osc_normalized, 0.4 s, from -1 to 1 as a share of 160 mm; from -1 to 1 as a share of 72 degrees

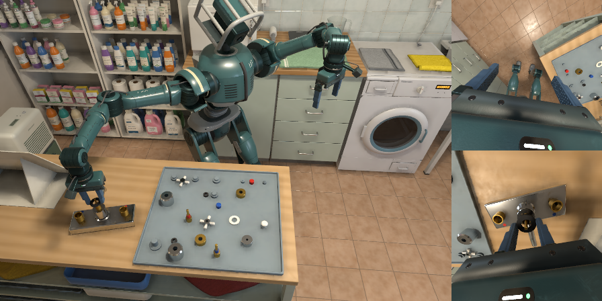R 168 -741 986, -1 1 -100, -55 -84 0, 38. L 494 86 1192, 0 0 -100, 0 -100 0, 110. Base. Camera 995 -834 1837, -56 48 -68, 66 75 -2

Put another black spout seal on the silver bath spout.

[0.001, 0.003, -0.138, 0.000, 0.000, 0.000, 0.57, 0.000, 0.000, 0.000, 0.000, 0.000, 0.000, -1.00, 0.000, 0.000, 0.000]
